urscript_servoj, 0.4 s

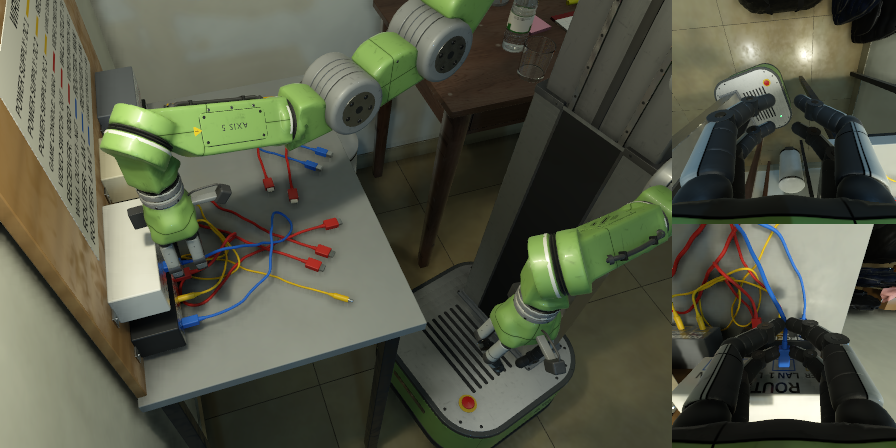R joints -2 36 31 41 127 140 50, 642 -172 148, -1 2 -100, 21 98 1, 0, tips 18 -6 147, 18 9 148, -18 12 146, -18 -12 145. L joints 0 -61 62 104 131 133 -70, 276 198 51, 1 -1 -100, 94 -35 1, 20, tips 18 18 147, 18 -18 147, -18 -18 147, -18 18 147. Torso joints 699. Base. Camera 708 364 841, -34 -53 -78, -84 54 0
servoj([-0.0351, 0.6251, 0.5432, 0.7214, 2.2157, 2.4491, 0.8742]) # right
rq_move(255) # right
set_thumb([0.018, -0.006, 0.147]) # right
set_index([0.018, 0.009, 0.148]) # right
set_middle([-0.018, 0.012, 0.146]) # right
set_ring([-0.018, -0.012, 0.145]) # right
servoj([0.0086, -1.0574, 1.0747, 1.8237, 2.2893, 2.3248, -1.2266]) # left
rq_move(215) # left
set_thumb([0.018, 0.018, 0.147]) # left
set_index([0.018, -0.018, 0.147]) # left
set_middle([-0.018, -0.018, 0.147]) # left
set_ring([-0.018, 0.018, 0.147]) # left
set_torso([0.699])
set_base([0.000, 0.000, 0.0000])

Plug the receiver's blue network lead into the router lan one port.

servoj([-0.0360, 0.6087, 0.5577, 0.7350, 2.2079, 2.4506, 0.8699]) # right
set_thumb([0.018, 0.038, 0.109]) # right
set_index([0.018, -0.046, 0.089]) # right
set_middle([-0.018, -0.041, 0.095]) # right
set_ring([-0.018, 0.040, 0.097]) # right
servoj([0.0078, -1.0555, 1.0764, 1.8203, 2.2878, 2.3269, -1.2272]) # left
set_thumb([0.018, 0.017, 0.147]) # left
set_middle([-0.018, -0.017, 0.147]) # left
set_base([0.000, 0.000, 0.0002])
